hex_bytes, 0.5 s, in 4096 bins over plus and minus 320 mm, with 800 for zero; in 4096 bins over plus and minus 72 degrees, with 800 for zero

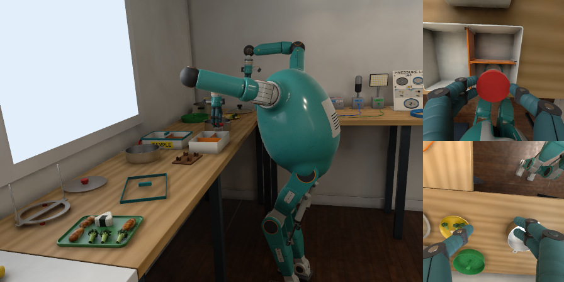R 220 263 2282, -8 100 2, -16 0 -99, 70, tips 0 -44 146, 12 43 147, -12 43 147. L 10 389 1826, -1 100 0, 30 0 95, 51, tips 0 35 145, 12 -33 147, -12 -33 146. Base. Camera 507, -2 26 97, 100 7 0

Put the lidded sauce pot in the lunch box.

8008008008008008007248008008008008008008008008007EC8018308027F67FFB72800800800800800800800800800800800800
